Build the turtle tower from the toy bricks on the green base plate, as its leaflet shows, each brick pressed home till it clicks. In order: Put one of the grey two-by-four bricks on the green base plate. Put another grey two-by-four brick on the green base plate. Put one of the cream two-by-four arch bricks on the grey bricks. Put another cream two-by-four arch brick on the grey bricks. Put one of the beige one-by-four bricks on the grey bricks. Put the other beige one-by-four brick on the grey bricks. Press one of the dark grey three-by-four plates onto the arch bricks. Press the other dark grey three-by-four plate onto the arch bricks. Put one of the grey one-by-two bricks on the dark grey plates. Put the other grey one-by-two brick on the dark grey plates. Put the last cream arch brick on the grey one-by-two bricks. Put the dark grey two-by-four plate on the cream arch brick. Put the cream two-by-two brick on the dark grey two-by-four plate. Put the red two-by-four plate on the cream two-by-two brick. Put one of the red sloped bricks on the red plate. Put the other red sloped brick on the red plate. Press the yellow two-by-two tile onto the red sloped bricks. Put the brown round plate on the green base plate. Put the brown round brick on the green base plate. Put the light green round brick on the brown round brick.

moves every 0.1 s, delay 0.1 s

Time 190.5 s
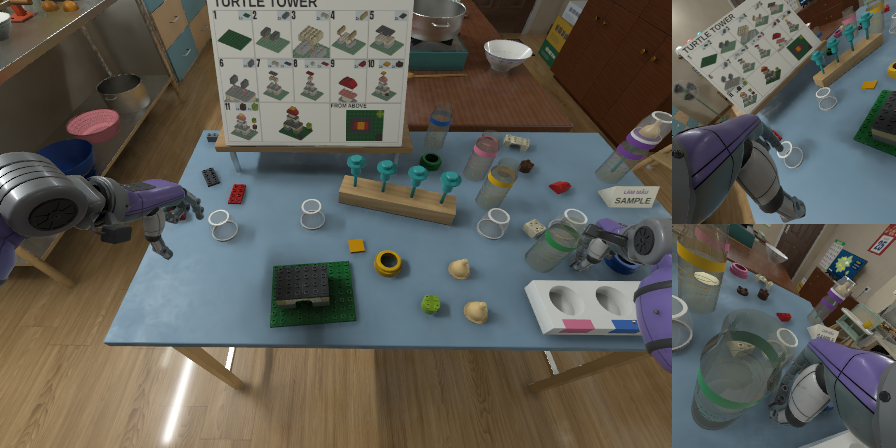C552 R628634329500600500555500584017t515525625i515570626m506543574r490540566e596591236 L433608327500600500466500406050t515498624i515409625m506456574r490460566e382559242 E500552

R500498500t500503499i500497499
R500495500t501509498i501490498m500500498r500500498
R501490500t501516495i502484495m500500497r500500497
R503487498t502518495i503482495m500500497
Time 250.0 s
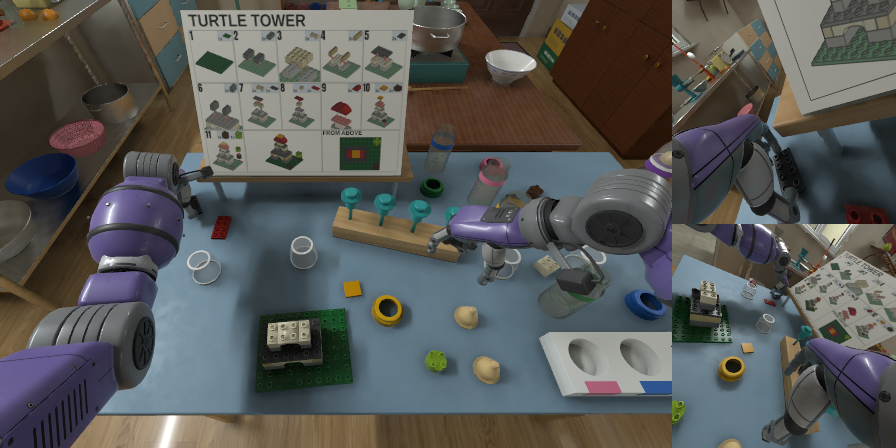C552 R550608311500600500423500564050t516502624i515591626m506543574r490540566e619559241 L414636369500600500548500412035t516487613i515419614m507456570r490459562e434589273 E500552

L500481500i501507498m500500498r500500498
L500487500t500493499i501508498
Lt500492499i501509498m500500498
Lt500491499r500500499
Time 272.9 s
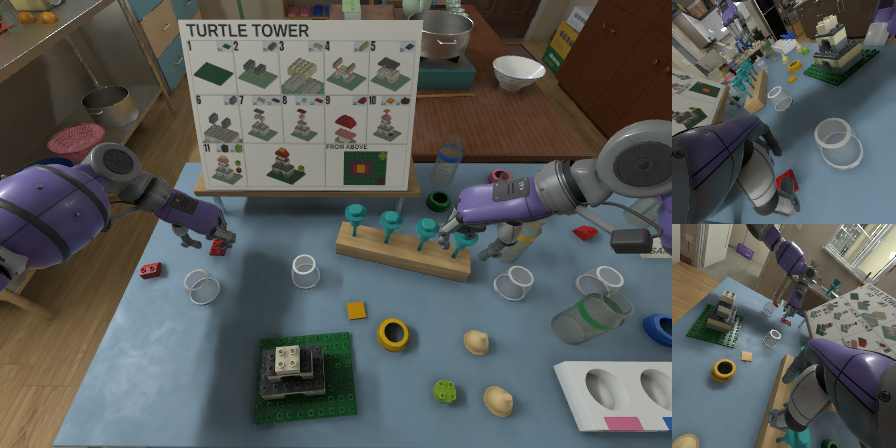C552 R551598311500600500406500535026t516519624i515575625m507543574r490540566e618557247 L436632334500600500400500503020t517477607i517428608m506457574r490460566e401569269 E500552

L500515518
L500510524
L501509519
L500511508501500501500
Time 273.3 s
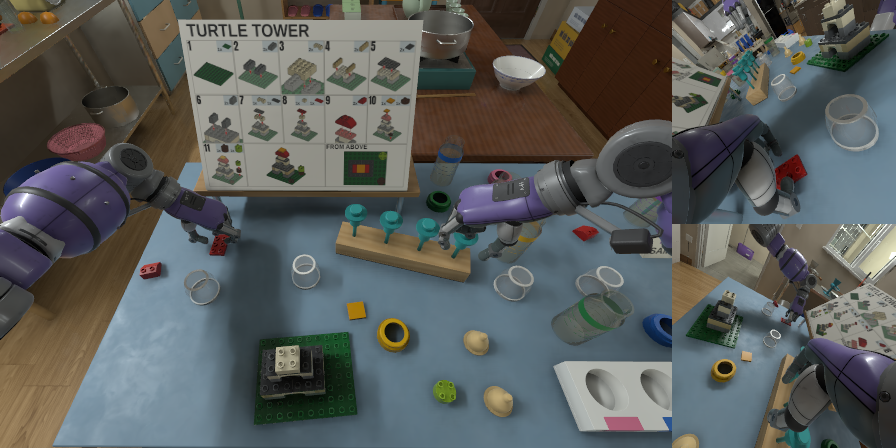C552 R551598311500600500406500535026t516519624i515575625m507543574r490540566e618557247 L437637342501600499400501503020t517477607i517428608m506457574r490460566e410570277 E500552

L499509502
L500507500t500497500i500503500
L500504501t500495500i500505500
hold
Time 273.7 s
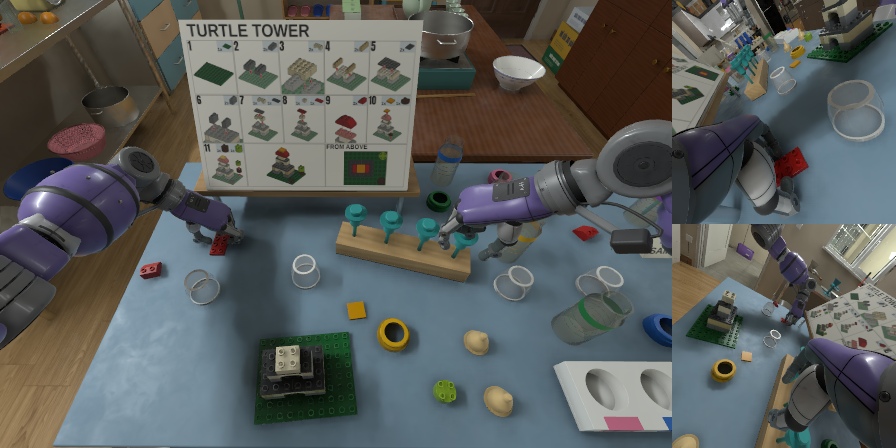C552 R551598311500600500406500535026t516519624i515575625m507543574r490540566e618557247 L437641343500600500400500503016t517475607i517431608m506457574r490460566e412571278 E500552

L500501500i501505500
Lt500500499i501503499
Lt500498498i501503498m500500498r500500498
Lt500496498i500504498m500500497r500500497
L500498500i500504499
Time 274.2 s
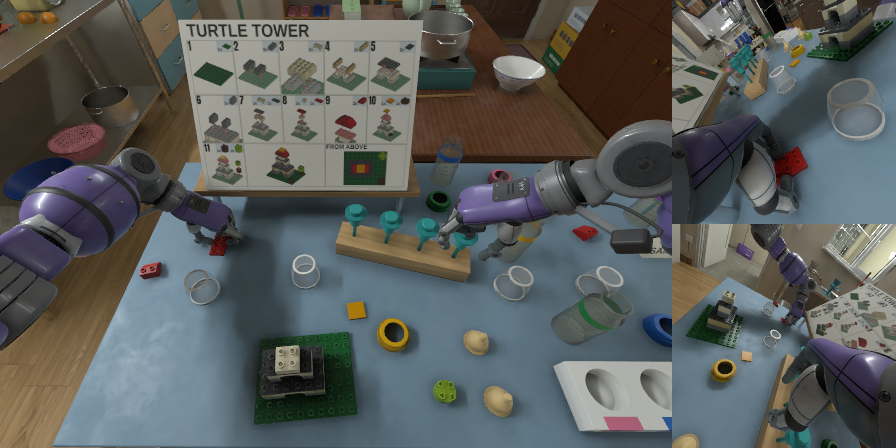C552 R551598311500600500406500535026t516519624i515575625m507543574r490540566e618557247 L437641343500600500400500503015t517475606i518432607m506457573r490460565e412571278 E500552

L500495500i500505499m500500497r500499498
L500492500t500495498i501506498r500499498
L500490499t500494498i501507497m500500498
L500489492
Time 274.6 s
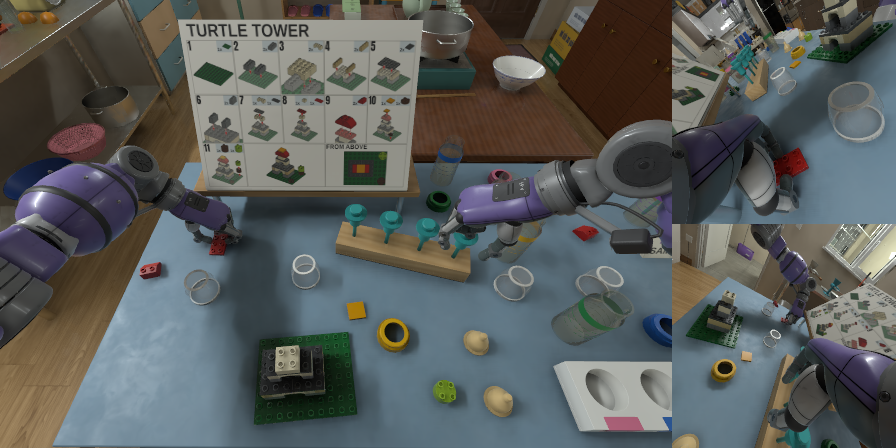C552 R551598311500600500406500535026t516519624i515575625m507543574r490540566e618557247 L437638343499600500400499503015t517475606i517432608m506457570r490459562e410570277 E500552

L500488484t500493498i501508497m500499498r500500498e478497484
L499485480t501492497m500499498
L499484480t501491497i502509497m500499498
L500489487t501490496i502510496m500500498r500499499
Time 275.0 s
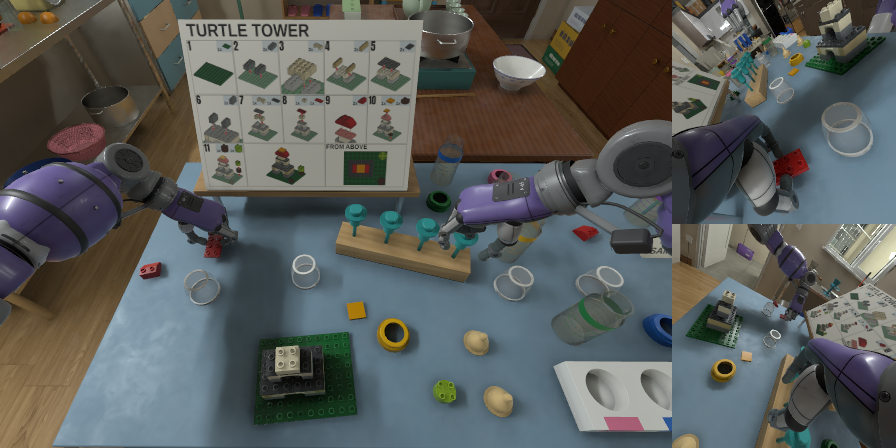C552 R551598311500600500406500535026t516519624i515575625m507543574r490540566e618557247 L436633336499600501400499503015t517475607i517433608m506456568r490459560e401568269 E500552

hold
Lt501489496i502511495m500500498r500499498
hold
L500498500t501487495i502512494
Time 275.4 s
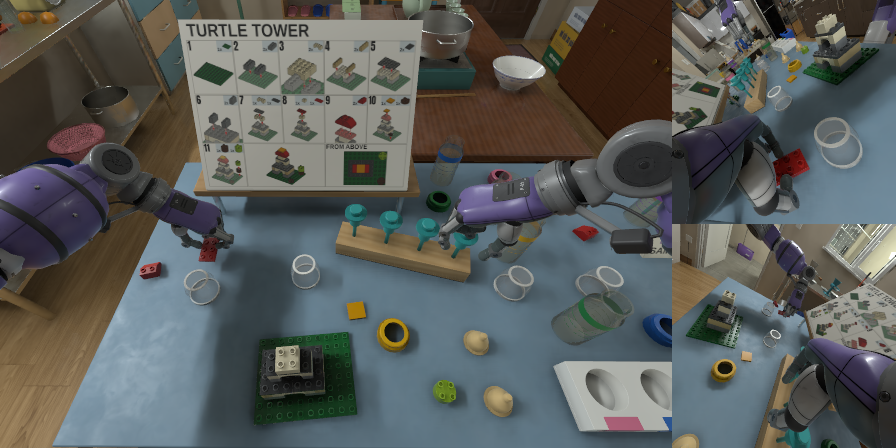C552 R551598311500600500406500535026t516519624i515575625m507543574r490540566e618557247 L436631334500600500400500503015t518475607i518433608m506456566r490458559e400568268 E500552

L501487500499494500500
L503475499498486500500t501486495i501513494m500500499r500500499
L511467496498479499500t501485494i502514493m500500498
L521465493498475499500
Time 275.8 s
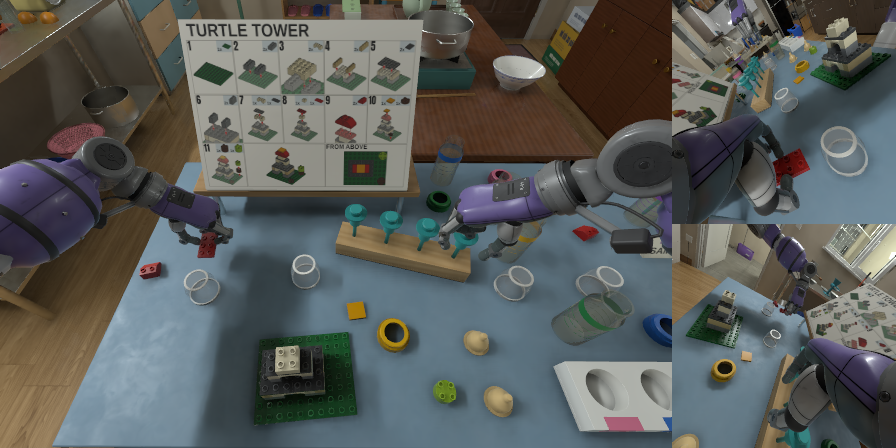C552 R551598311500600500406500535026t516519624i515575625m507543574r490540566e618557247 L437624334499600499401499490015t518475607i517433608m506456565r490458557e395565264 E500552

L532472488497473498500
L541483485497472498500m500499499r500499499
L544495484497473498500
L544502484497474497500
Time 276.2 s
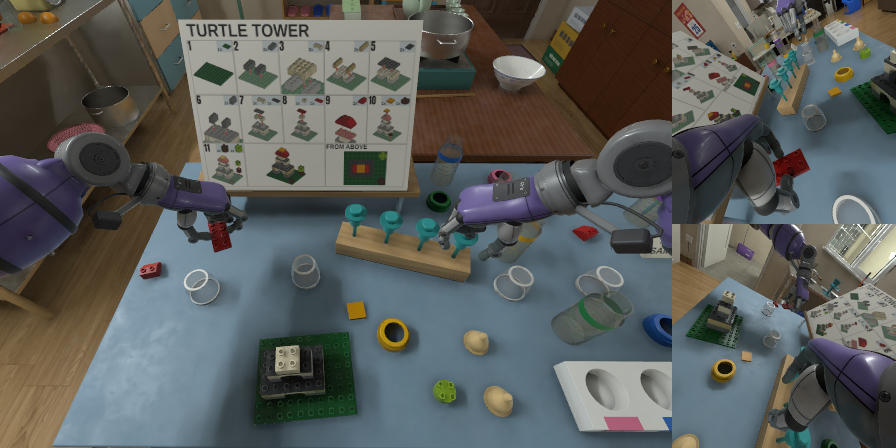C552 R551598311500600500406500535026t516519624i515575625m507543574r490540566e618557247 L452614328502600496412499453015t518475607i518433608m506455563r490457556e390564258 E500552

L537507486498477497500e503508497
L528508489498482498500
L515505494499490498500
L506503498500496499500
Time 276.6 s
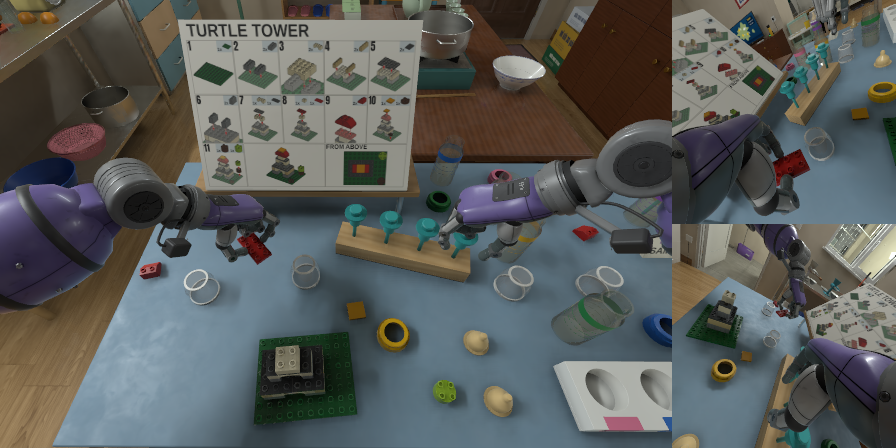C552 R551598311500600500406500535026t516519624i515575625m507543574r490540566e618557247 L466617323506600494430500429016t518475607i518433608m506455563r490457556e392567258 E500552

hold
L500500500
B499500500
B492503500
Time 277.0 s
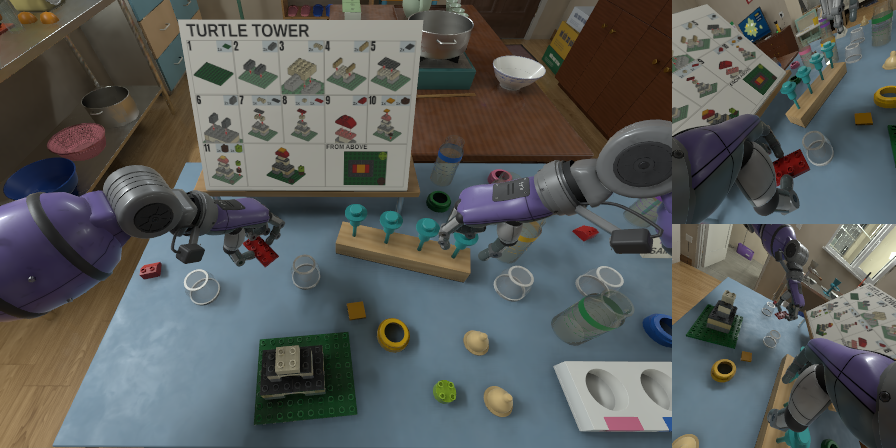C552 R551598311500600500406500535026t516519624i515575625m507543574r490540566e618557247 L466617323507600494431500428016t518475607i518433608m506455563r490457556e392568257 E500552

B478507500
B463512500
B452516499
B446519499
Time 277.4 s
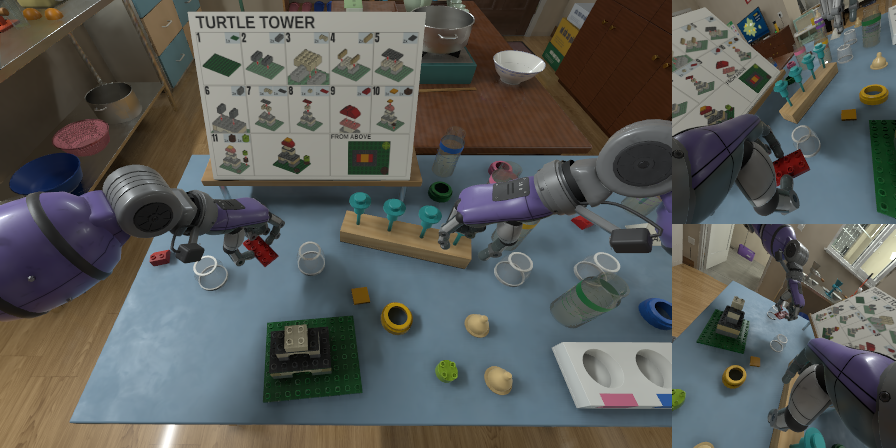C552 R551598311500600500406500534026t516519624i515575625m507543574r490540566e619558250 L466617323507600494431500428016t518475607i518433608m506455563r490457556e393568260 E500552

B446519499
B452516500
B463512500
B477508500
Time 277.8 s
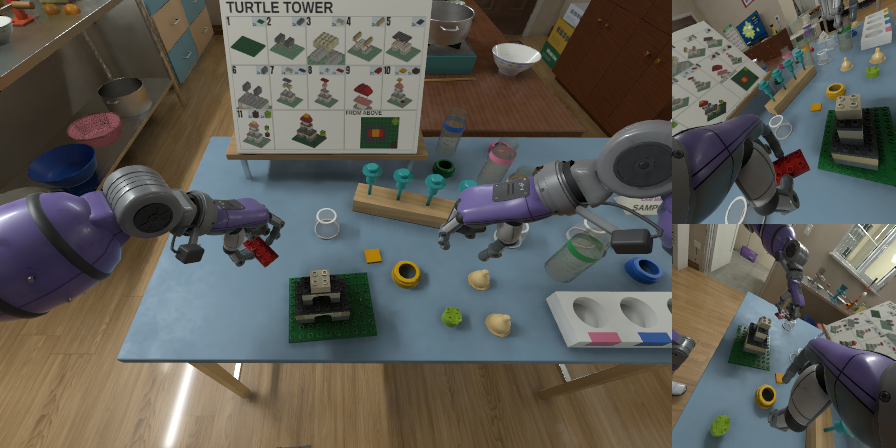C552 R551598311500600501406500535026t516519624i515575625m507543574r490540566e619558249 L466617323507600494431501428016t518475607i518433608m506455563r490457556e393568260 E500552

hold
hold
hold
hold
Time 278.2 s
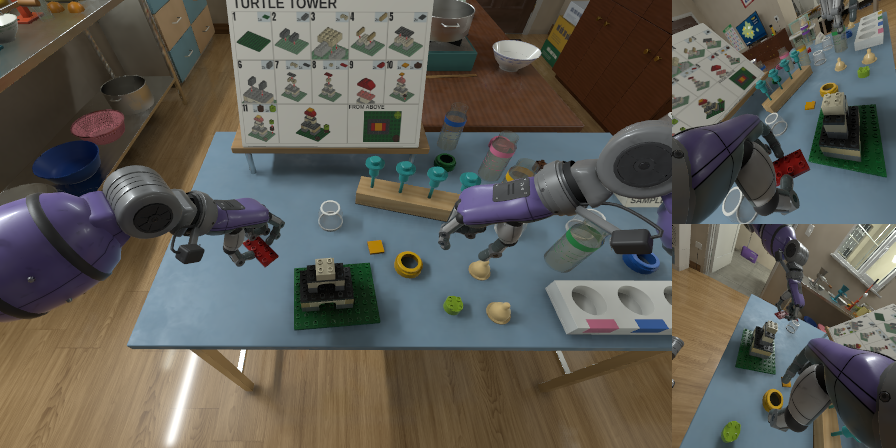C552 R551598311500600500406500535026t516519624i515575625m507543574r490540566e618557246 L466617323507600494431500428016t518475607i518433608m506455563r490457556e392567257 E500552

hold
hold
hold
Lt502485493i501513494
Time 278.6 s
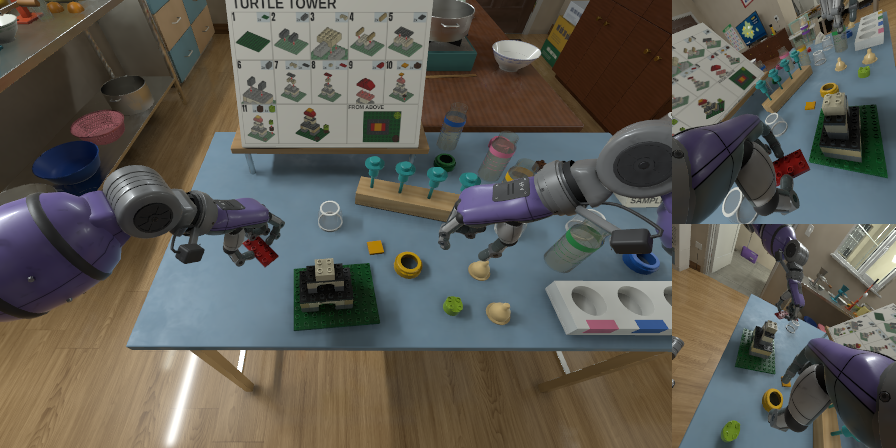C552 R551598311500600500406500535026t516519624i515575625m507543574r490540566e618557247 L466617323507600494431500428016t518475607i518433608m506455563r490457556e392568257 E500552

hold
hold
L508492497499492499500
L517484493499484499500
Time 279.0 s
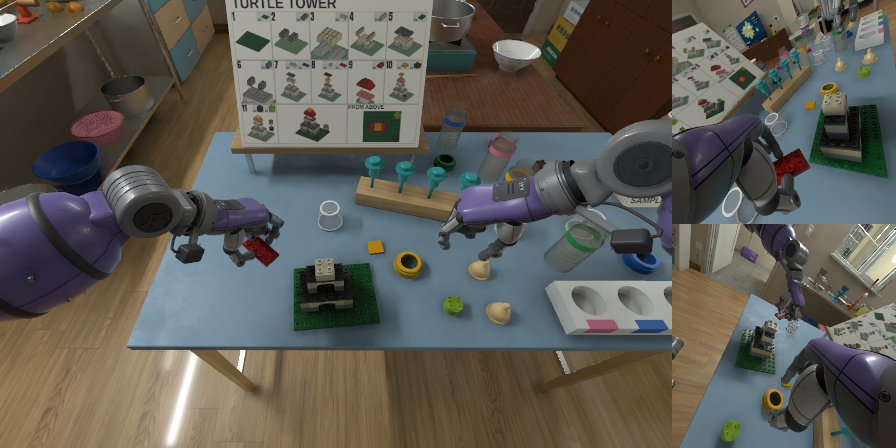C552 R551598311500600500406500535026t516519624i515575625m507543574r490540566e618557247 L468616322508600494434500425016t519475607i517433608m506455563r490457556e392568257 E500552

L524479490498479498500
L528477489498475498500
L530477488499473498500
L531480487499473497500
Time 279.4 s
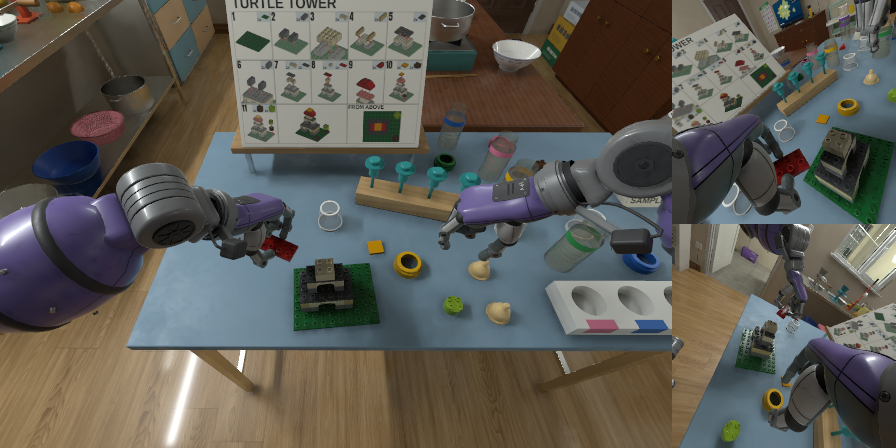C552 R551598311500600500406500535026t516519624i515575625m507543574r490540566e618557247 L478607318512599495463500407016t519475607i517433608m506455563r490457556e399574261 E500552

L534484486499473497500
L534490486499475497500
L531496487500477498500
L525502489500481498500
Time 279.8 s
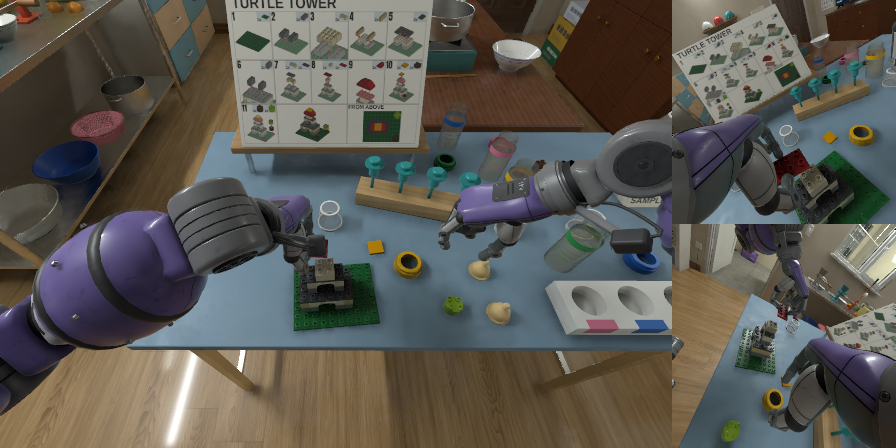C552 R551598311500600500406500535026t516519624i515575625m507543574r490540566e618557247 L492602312518598500499500400016t519474607i517433608m506455563r490457556e416585267 E500552

L515508494500489499500e521510504
L505511498e505503500
L500507500e499501498
hold
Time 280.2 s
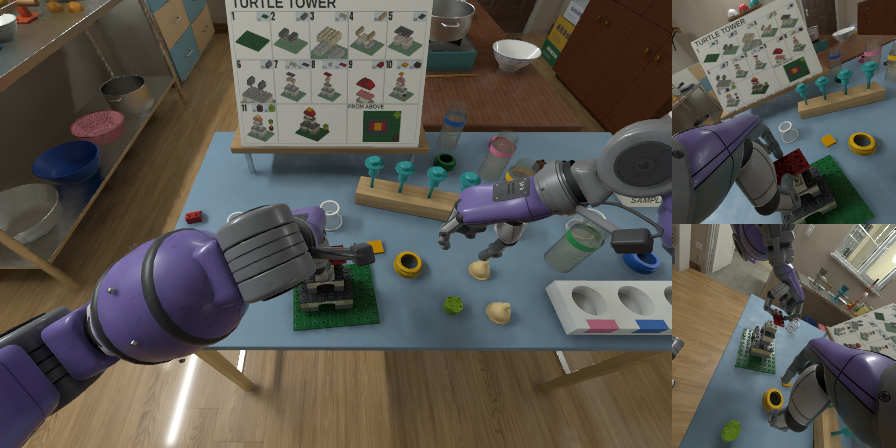C552 R551598311500600500406500535026t516519624i515575625m507543574r490540566e618557247 L496605311519598502509500400016t519474607i517433608m506455563r490457556e422588267 E500552

hold
hold
L500506500501505498500
L499511500502508495500
L498512499501507496500t499485494i503514494
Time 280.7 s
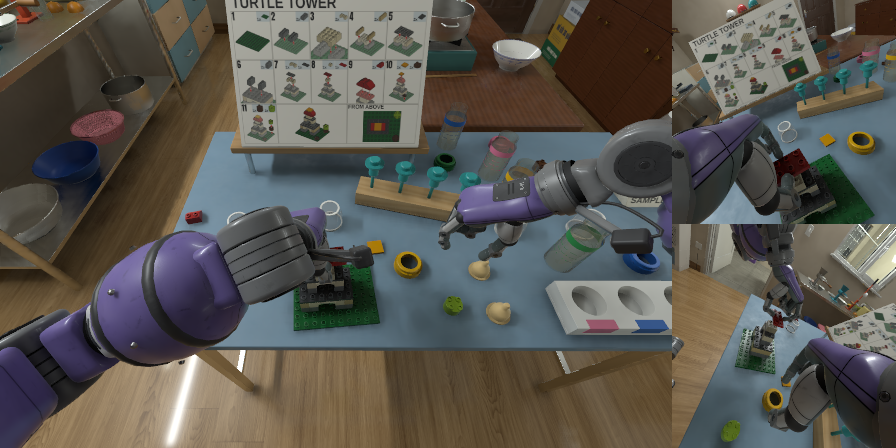C552 R551598311500600500406500535026t516519624i515575625m507543574r490540566e618557247 L496606311520598502504501400016t519474607i517433608m506455563r490457556e418588265 E500552

L499509499
L500508500500501499500
L501507500
hold
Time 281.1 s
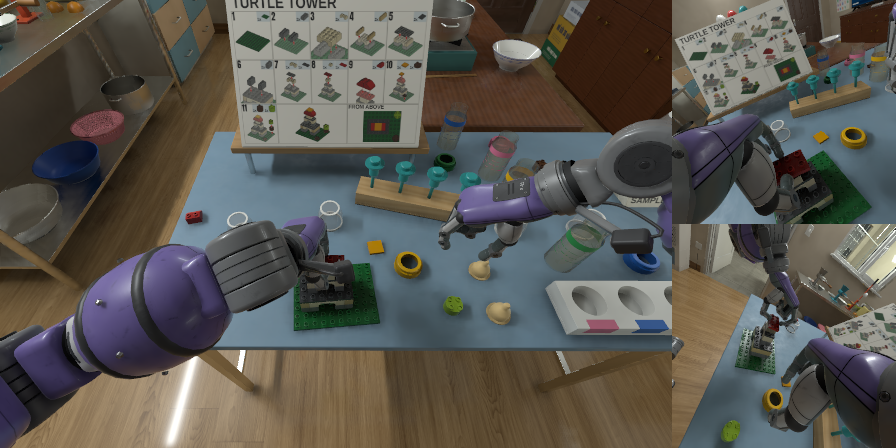C552 R551598311500600500406500535026t516519624i515575625m507543574r490540566e618557247 L496610311524597501500501400015t518474607i518433609m506455563r490457556e416588262 E500552

L500502500
L500502500500500500500
hold
hold
L500501500500495500500
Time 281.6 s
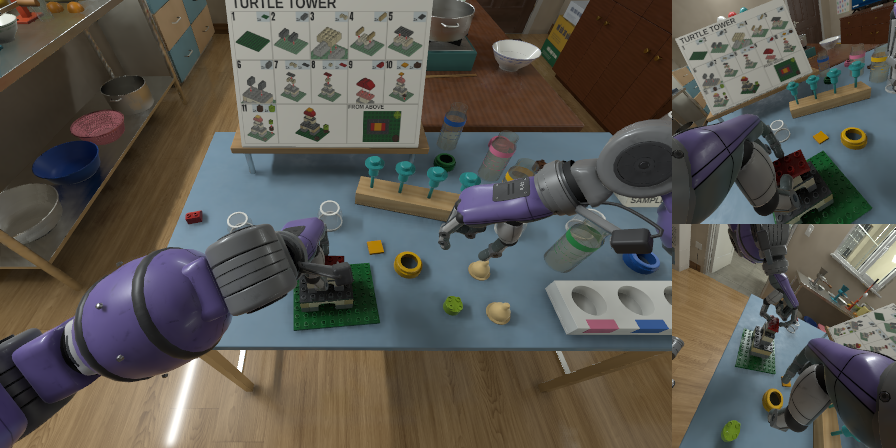C552 R551598311500600500406500535026t516519624i515575625m507543574r490540566e618557247 L496610311524597502501502400015t518474607i519433609m506455563r490457556e416588262 E500552

L499500500500490500500
L500501500500492500500
L500502500
L500502500
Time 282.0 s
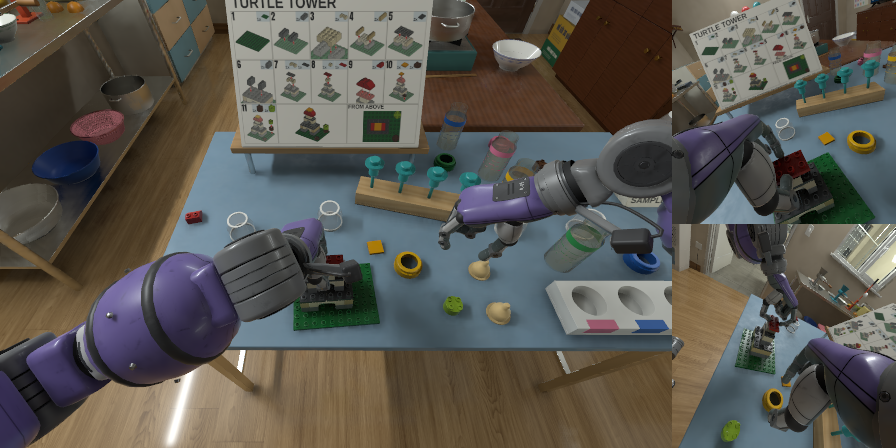C552 R551598311500600500406500535026t516519624i515575625m507543574r490540566e618557247 L496611311524597505509502400015t517474607i519433609m506455563r490457556e418590261 E500552

hold
hold
L500501500500501500500
L500501501
L500502501
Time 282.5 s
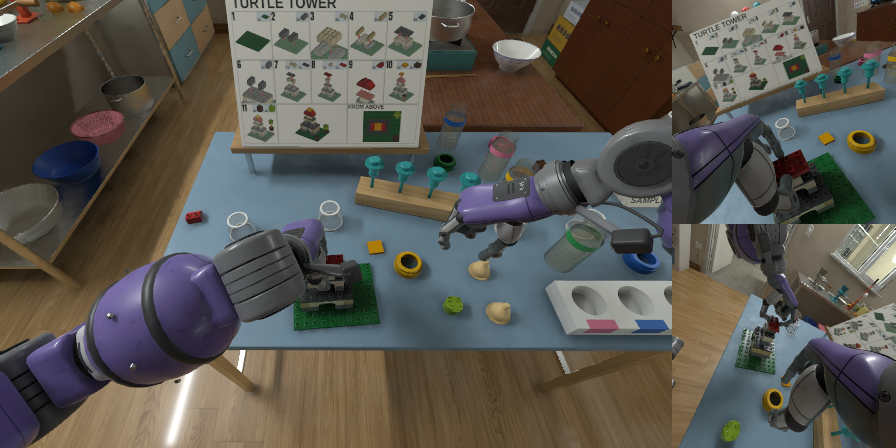C552 R551598311500600500406500535026t516519624i515575625m507543574r490540566e618557247 L496611311524597504509502400015t518474607i518433609m506455563r490457556e418590261 E500552

L500505500
L501507500
L501509499
L501510499
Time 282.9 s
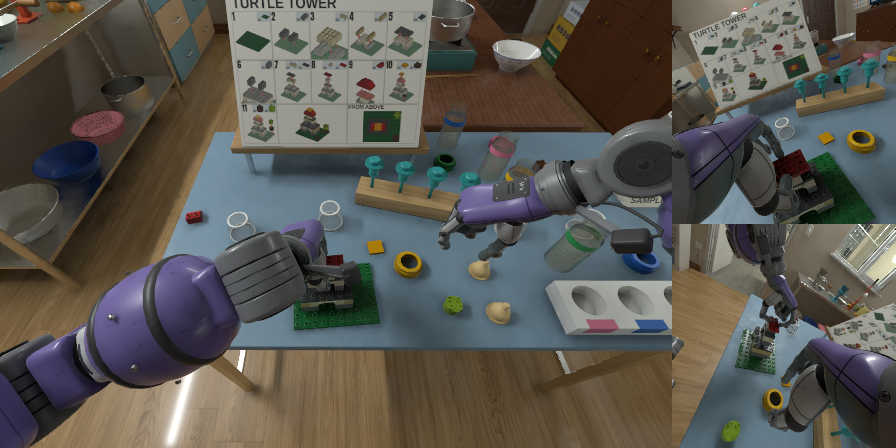C552 R551598311500600500406500535026t516519624i515575625m507543574r490540566e618557247 L496612311524597505509503400015t518474607i518433608m506455563r490457556e418590261 E500552

L501511499
hold
hold
L500505500
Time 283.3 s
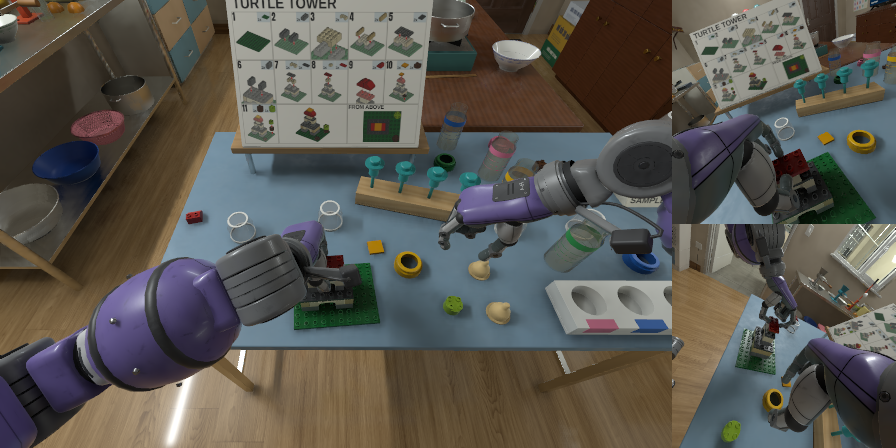C552 R551598311500600500406500535026t516519624i515575625m507543574r490540566e618557247 L496612311525597506509504400016t518474606i519432607m506455563r490457556e418590260 E500552

L500501500
L500501500e498497502
hold
hold
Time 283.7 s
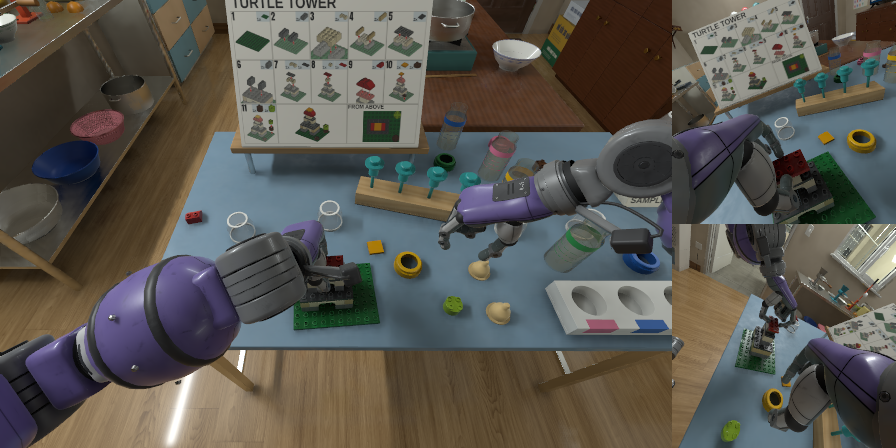C552 R551598311500600500406500535026t516519624i515575625m507543574r490540566e618557247 L496612311524597505509503400016t518475607i519433608m506455563r490457556e418590261 E500552

hold
L500501500t501489496i501511496
Lt500496499i500504499
L500500500t500501500i500499500
L500498500t500502500
L500491500t500503500i500498500
L497482501500502500500t500504500i500496500m500500501r500501501
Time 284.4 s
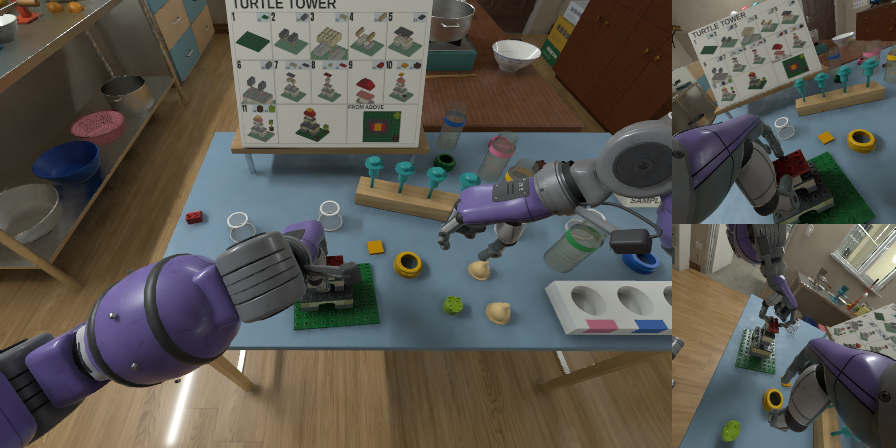C552 R551598311500600500406500535026t516519624i515575625m507543574r490540566e618558247 L496611311524597504509502400017t517476607i519432608m506455563r490457556e418589262 E500552

L481480505500509501500t499502500i499496500m500501505r500502505
L463484510500517503500m500502507r500501505
L450488513500522504500i498499500m500502507r500501505
L448491514499522504500t500500499i499500500m500500506r500501505
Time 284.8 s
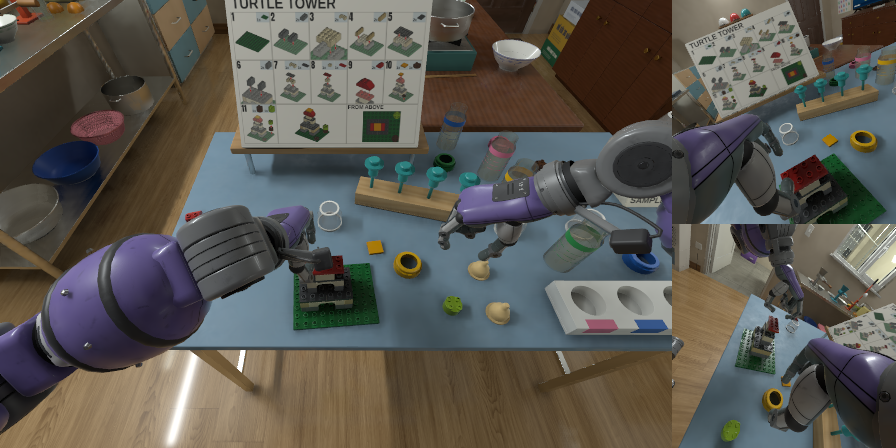C552 R551598311500600500406500535026t516519624i515575625m507543574r490540566e618557247 L486604314522598501492503400021t517478607i518428608m506456568r490458561e403579260 E500552

L456493512500519503500m500500505
L467494509500514502500r500501503
L481497505500508501500
Lr500500501
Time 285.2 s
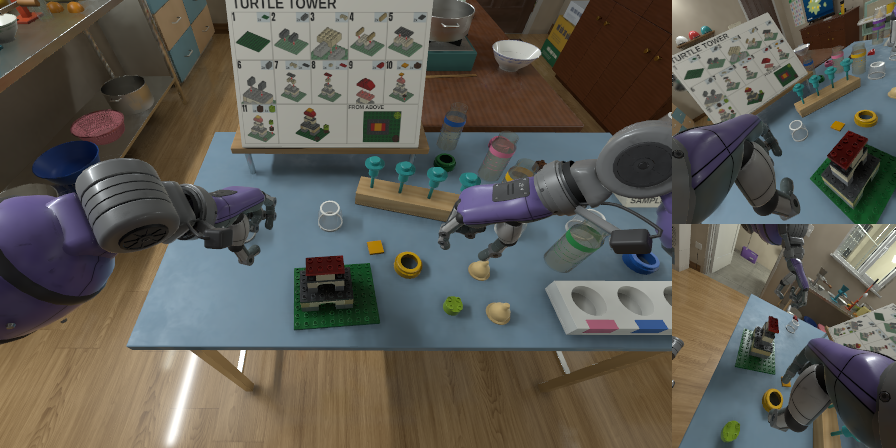C552 R551598311500600500406500535026t516519624i515575625m507543574r490540566e618558247 L469601318517598496468501405021t517478606i517428608m506457574r490460565e390567255 E500552

Lr500500501
hold
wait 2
Lt500500501i500499502
Lt500505509i498492510
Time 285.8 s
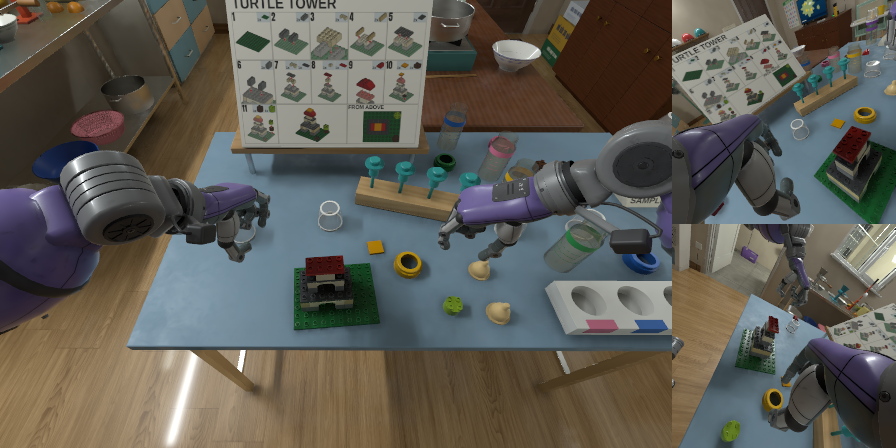C552 R551598311500600500406500535026t516519624i515575625m507543574r490540566e618558247 L468601318517598496467501406021t517478606i517428608m506457574r490460566e390567255 E500552

Lt501516516i498480516
Lt499526516i498473513
Lt500527509i500479507
Lt500518502
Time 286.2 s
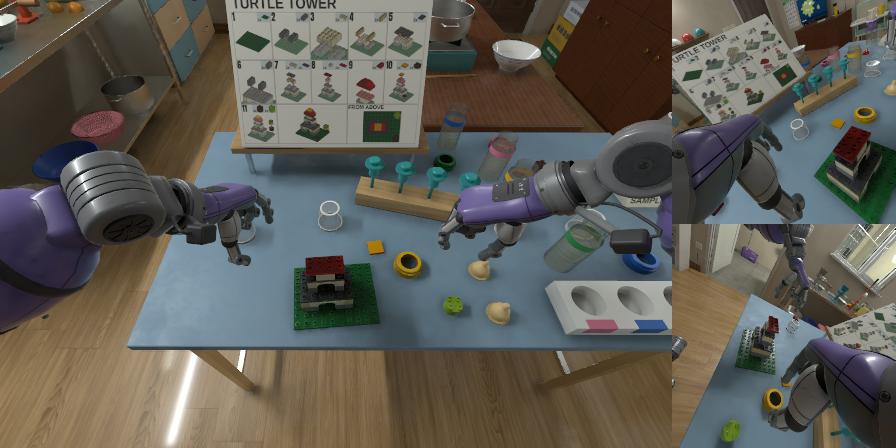C552 R551598311500600500406500535026t516519624i515575625m507543574r490540566e618558247 L468601318517598496467501406059t517503624i514400624m506457574r490460566e390567255 E500552

Lt499508499i501494499
Lt498504499
hold
B501499500
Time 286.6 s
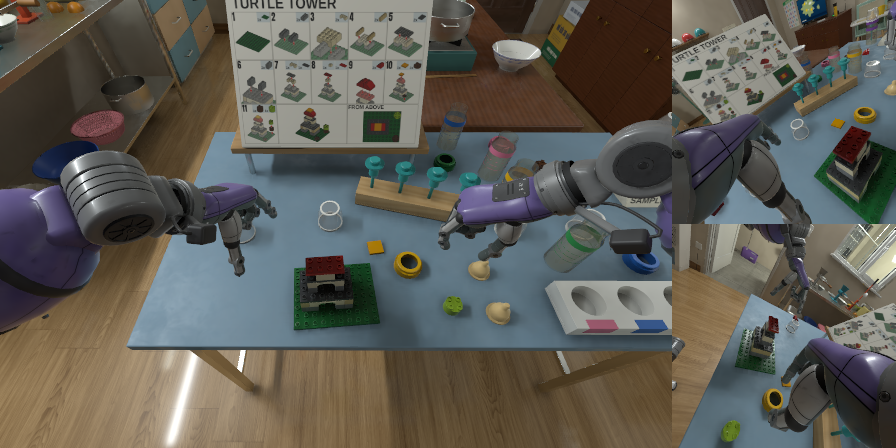C552 R551598311500600500406500535026t516519624i515575625m507543574r490540566e618558247 L468601318517598496467501406071t515512623i515395624m506457574r490460566e390567255 E500552

B508496500
B522489499
B535482499
B544477499
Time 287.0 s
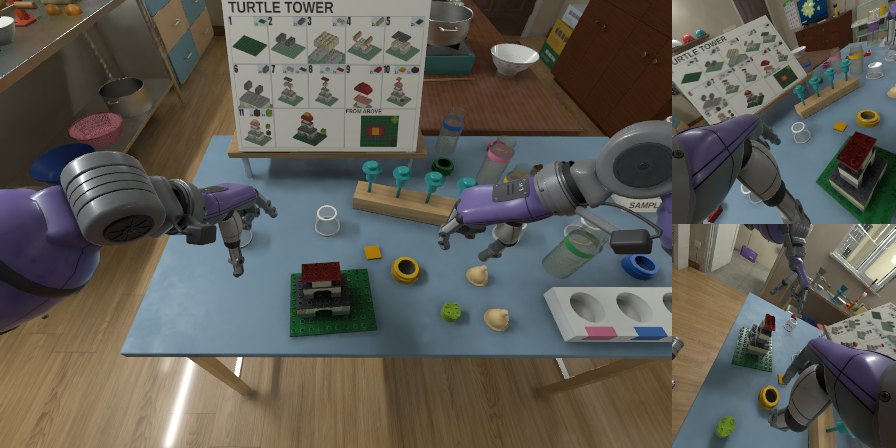C552 R551598311500600501406500535026t516519624i515575625m507543574r490540566e619558248 L468601319517598496467502406072t515513623i515394624m506457574r490460566e391567256 E500552

B545476499
B539479499
B526486500
B512494500
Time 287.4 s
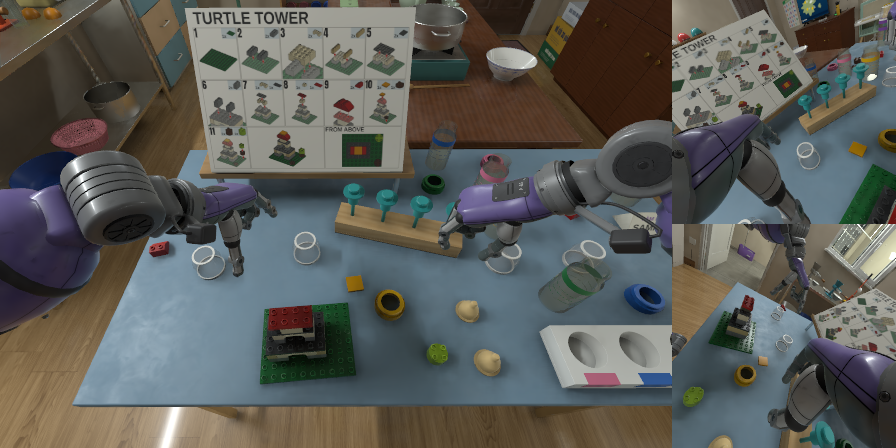C552 R550599311500600500406500535026t516519624i515575625m507543574r490540566e617557245 L468602318517598495467501406072t515513623i515394624m506457574r490460566e389567253 E500552

hold
hold
hold
hold
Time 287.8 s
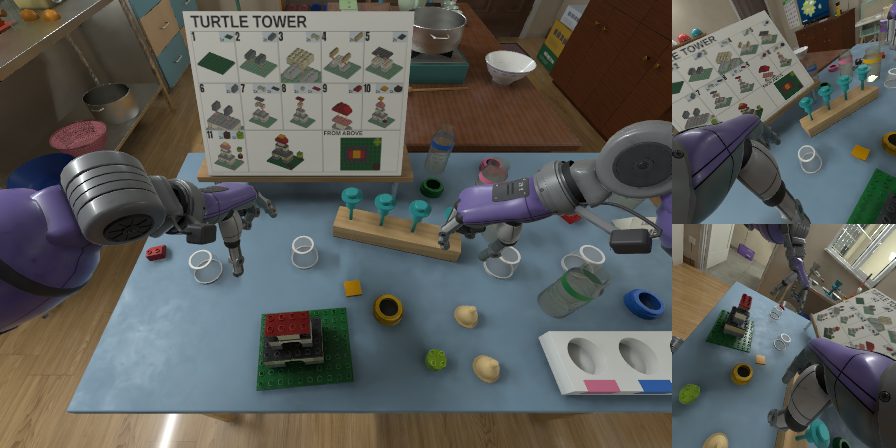C552 R551598311500600500406500535026t516519624i515575625m507543574r490540566e618558247 L468601318517598496467502406072t515513623i515394624m506457574r490460566e390567255 E500552

hold
hold
hold
hold
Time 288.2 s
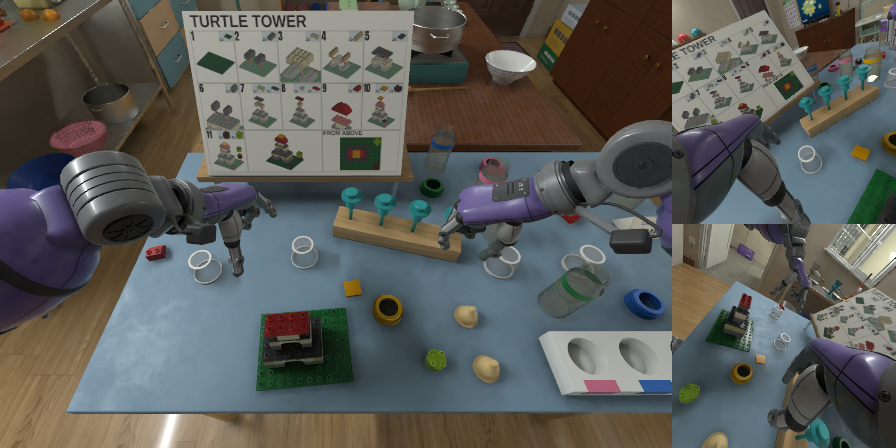C552 R551598311500600500406500535026t516519624i515575625m507543574r490540566e618558247 L468601318517598496467501406072t515513623i515394624m506457574r490460566e390567255 E500552

hold
L488504503500505501500t500495502i500510502
L475509506501511502500t500489502i500516502
L461514510501517503500t500488501i500517501
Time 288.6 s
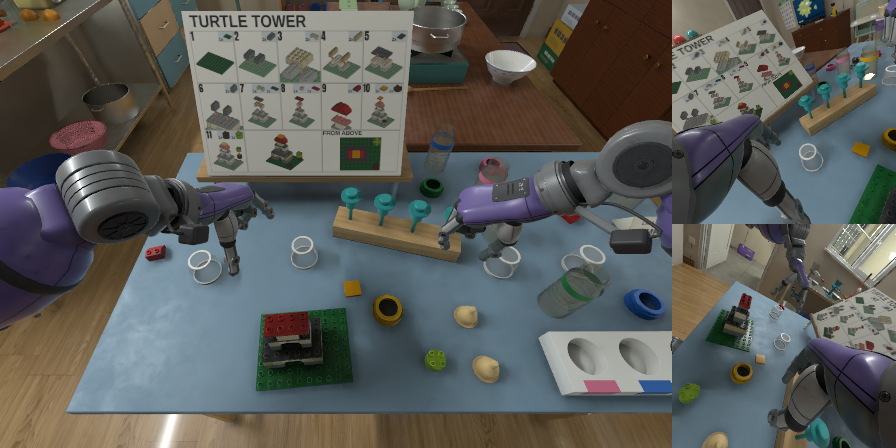C552 R551598311500600500406500535026t516519624i515575625m507543574r490540566e618558247 L463603320515599495460501408063t515508624i515403625m506457574r490460566e387564253 E500552

L453517512501520503500t500488500i500512500
L447518514502522503500t500490500i500505500
L445519515503523504500t500499500i500504500
L445519515503524504500t500491501i500511500m500500498r500500498
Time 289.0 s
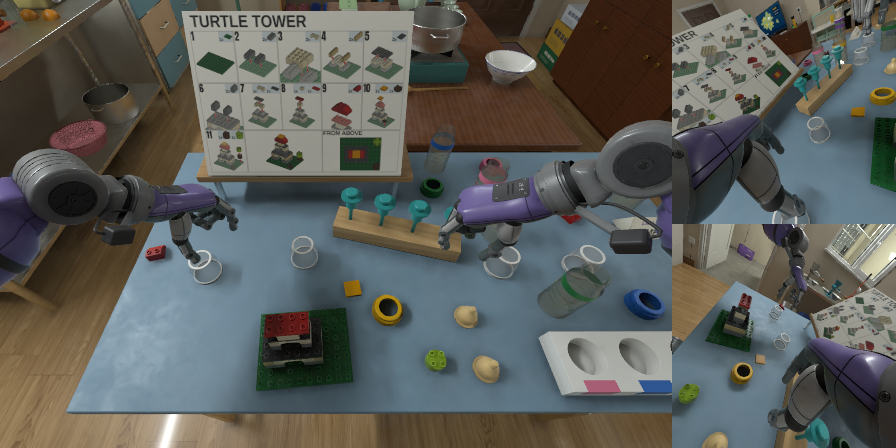C552 R551598311500600500406500535026t516519624i515575625m507543574r490540566e618558247 L442611325508599493434501425044t515495625i515415625m506457574r490460566e382556248 E500552

L446519514503524503500t500496500i500501500m500500501r500501500
L446520513503524503500t500493500i500505500m500500499r500500499
L448520513504523503500t500500499i500494500m500500501r500500501
L450520513504522503500
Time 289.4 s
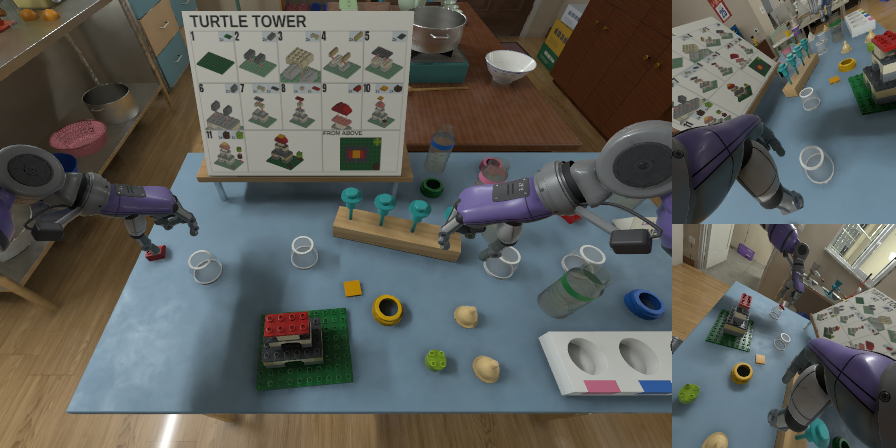C552 R551598311500600500406500535026t516519624i515575625m507543574r490540566e618558247 L419619331503600496413501452036t515490625i515420625m506457573r490460565e385559252 E500552

L456519511503520503500
L468516508502515502500
L479512505502510502500
L489507502501506502500
